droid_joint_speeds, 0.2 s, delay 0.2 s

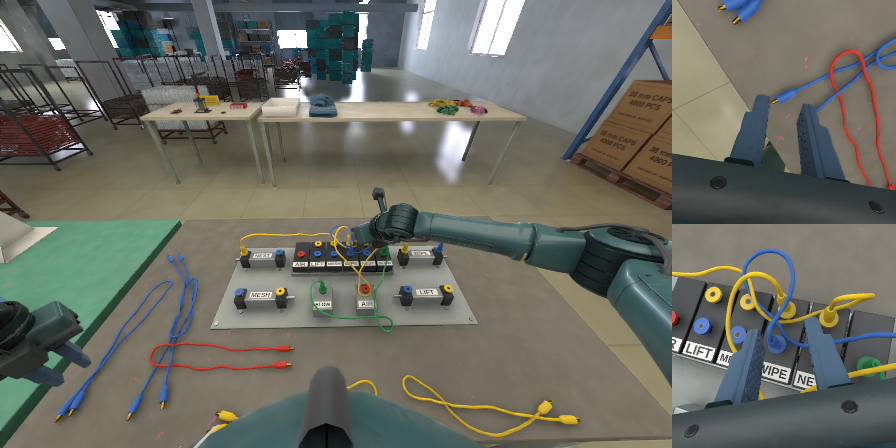R joints 75 36 -92 94 -136 48 51, 602 -89 149, 63 28 -72, 41 -91 1, 34. L joints 22 111 -50 125 93 -59 -108, 269 450 152, -1 0 -100, 77 -64 -1, 24. Torso joints 426. Base. Head -2 39. Camera 115 -2 585, 78 -2 -63, -3 -100 0

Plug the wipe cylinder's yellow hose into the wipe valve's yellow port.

[0.07, -0.16, -0.15, -0.52, 0.72, -0.42, -0.99, 0.81, 0.00, 0.01, -0.01, 0.01, 0.00, 0.01, 0.00, 0.78, 0.000, 0.000, 0.000, 0.00, 0.00, 0.00]
